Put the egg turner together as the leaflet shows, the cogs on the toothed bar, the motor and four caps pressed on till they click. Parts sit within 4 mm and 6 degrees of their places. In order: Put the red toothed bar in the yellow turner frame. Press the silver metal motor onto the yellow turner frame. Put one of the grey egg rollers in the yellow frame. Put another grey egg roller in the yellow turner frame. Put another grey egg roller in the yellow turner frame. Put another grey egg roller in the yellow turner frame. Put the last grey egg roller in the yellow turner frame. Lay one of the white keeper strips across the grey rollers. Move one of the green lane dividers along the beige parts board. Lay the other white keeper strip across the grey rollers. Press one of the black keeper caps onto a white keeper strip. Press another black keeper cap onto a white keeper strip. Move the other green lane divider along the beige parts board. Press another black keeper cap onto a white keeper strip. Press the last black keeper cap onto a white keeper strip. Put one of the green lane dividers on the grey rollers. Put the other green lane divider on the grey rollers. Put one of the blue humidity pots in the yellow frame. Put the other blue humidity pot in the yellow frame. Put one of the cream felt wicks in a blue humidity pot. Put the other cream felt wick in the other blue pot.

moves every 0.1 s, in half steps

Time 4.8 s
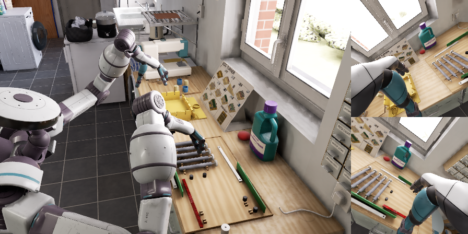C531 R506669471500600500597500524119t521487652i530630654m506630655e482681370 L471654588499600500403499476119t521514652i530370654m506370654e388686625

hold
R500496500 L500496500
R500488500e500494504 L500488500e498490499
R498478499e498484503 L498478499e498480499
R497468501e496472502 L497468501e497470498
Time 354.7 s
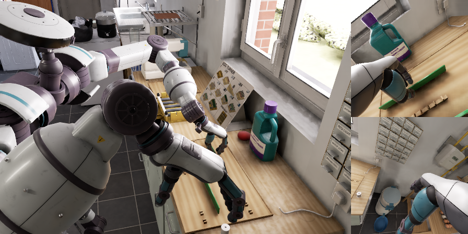C531 R511609351500600500599500483119t521486652i530630654m506630655e400617310 L550717529500600500402500481016t522461653i530424655m506423655e475620621

L499522502
hold
hold
hold
Lt500497500i500504500m500504500
Lt500495500i500506500m500506500
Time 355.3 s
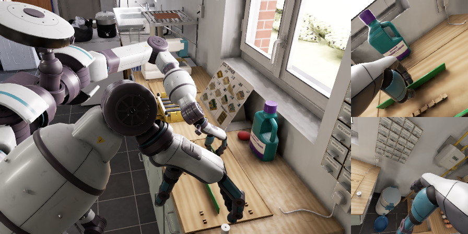C531 R511609351500600500599500483119t521486652i530630654m506630655e399617310 L550719529500600500402500481013t522459653i530426655m506425655e476621620

Lm500506499
Lt500496500i500506499m500506499
Lt500496500i500506500m500506500
Lt500496500i500505500
Lt499500500i500501500m500499500
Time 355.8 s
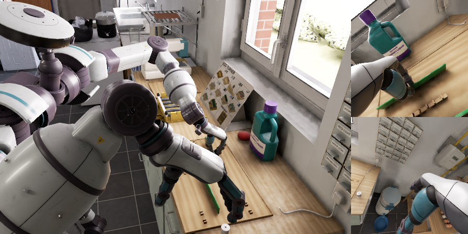C531 R511609351500600500599500483119t521486652i530630654m506630655e399617310 L550719529500600500402500481001t522455654i530433655m506433655e476621620

Lt500493498i500504498m500500499
L500502500t501486495i499508496m500503497
Lt502483494i499510495m500505497
hold
Li500511496m501506498
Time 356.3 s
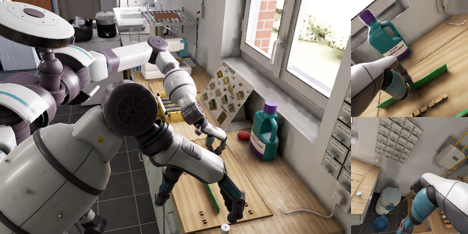C531 R511609351500600500599500483119t521486652i530630654m506630655e399617310 L550719529500600500402500481000t521452652i529433654m506433654e476621620

L500496500t502485495
L500492500i500512496
L500484500
L500474500
L500472500
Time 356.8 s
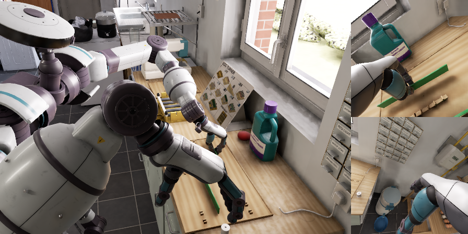C531 R511609351500600500599500483119t521486652i530630654m506630655e399617310 L550715529500600500402500481000t522453653i530434654m506433654e475620621

L500478500
L500488500
L500494500
hold
hold
L500490500e499490502
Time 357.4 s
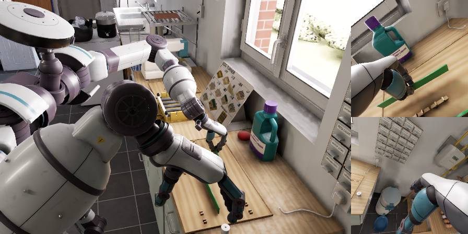C531 R511609351500600500599500483119t521486652i530630654m506630655e399617310 L550713529500600500402500481000t522453653i530434654m506433654e474619622

L500478504e494486506
L494462520e477482521
L485458542e456486536
L476464570e433488552
L470474590
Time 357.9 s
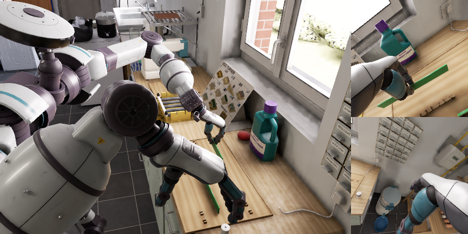C531 R511609351501600501599499483119t521486652i530630654m506630655e399617310 L548704537500600500402500481000t522453653i530434654m506433654e466615629

L465486601
L467480603
L464484603
L464486600
L467484600
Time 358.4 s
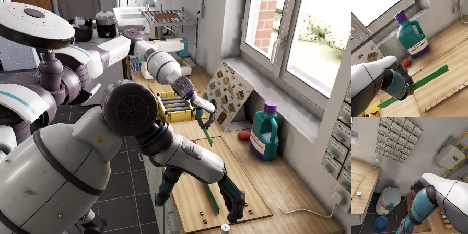C531 R511609351501600501599500483119t521486652i530630654m506630655e400618310 L538700563500600500402500481000t522453653i530434654m506433654e438618644

L467484603
L467484603
L465484601
L465484601
L465484601e400516514
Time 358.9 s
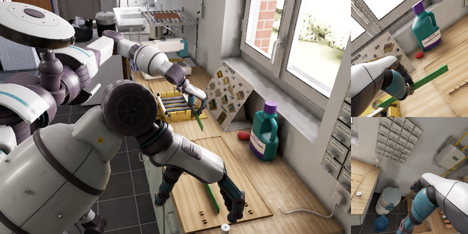C531 R511609351501600500599500483119t521486652i530630654m506630655e400617310 L529696590500600500402500481000t522453653i530434654m506433654e410620651

L465482601e406520506
L465482601500498500500e408522502
L465486601
L465486601
L468482601
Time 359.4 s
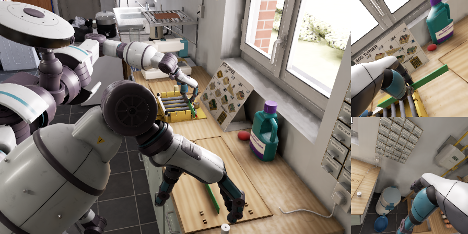C531 R511609351500600500599500483119t521486652i530630654m506630655e399617310 L520691616500600500402500480000t522453653i530434654m506433654e387624651

L465484601t503484494m500506497e433512493
L465484601502500501500e443512492
L465488601e446510491
L469506596e455502492
L471532586e464504493
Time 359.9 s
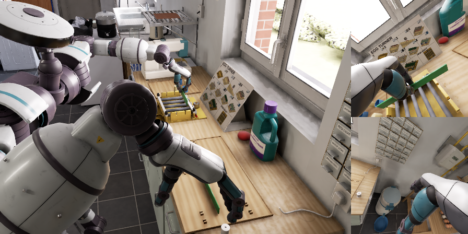C531 R511610351500600500599500483119t521486652i530630654m506630655e399617310 L511689642500600500402500480000t522453653i530434654m506433654e372626649

L481550559e483502496
L491562532e496500500
L497556512e504502500
L499534502
L499514497
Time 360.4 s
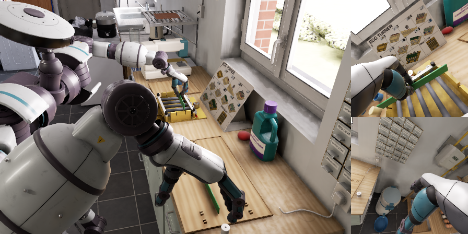C531 R511609351500600500599500483119t521486652i530630654m506630655e399617310 L508702651499600500402499480000t522453653i530434654m506433654e371627649

hold
L500500500
hold
hold
hold
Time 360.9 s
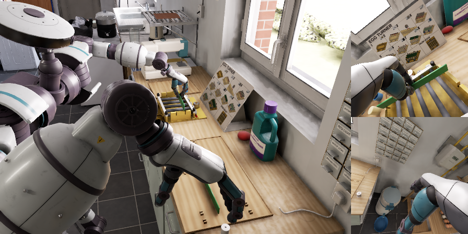C531 R511609351500600500599500483119t521486652i530630654m506630655e399617310 L508702650499600500402500480000t522453653i530434654m506433654e371627649

hold
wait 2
L500500500500498496500
L499502502500496493500
L497504501498494492500
L497504501500496493500
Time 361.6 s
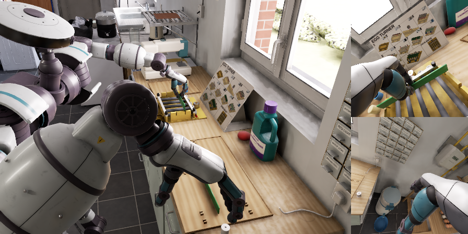C531 R511609351500600500599500483119t521486652i530630654m506630655e399617310 L508703651504600500403504477000t522453653i530434654m506433654e369628648

L500506500500498496500
L500510500
L501512498
L501512498
L500512500
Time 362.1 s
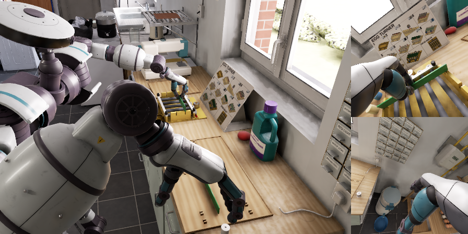C531 R511609351500600500599500483119t521486652i530630654m506630655e399617310 L509705650505600500403505477000t522453653i530434654m506433654e368628648

L500512500
L500510500
L500510500e498510499
L500510500e498510499
L500508500e500502500
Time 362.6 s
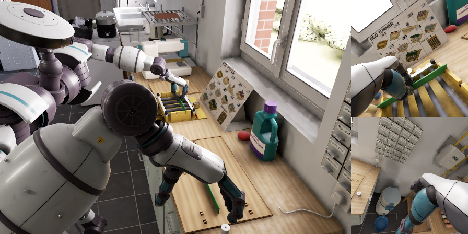C531 R511609351500600500599500483119t521486652i530630654m506630655e399617310 L509708650505600500403505477000t522453653i530434654m506433654e369629648

L500506500
L500506500
L500506500
hold
hold
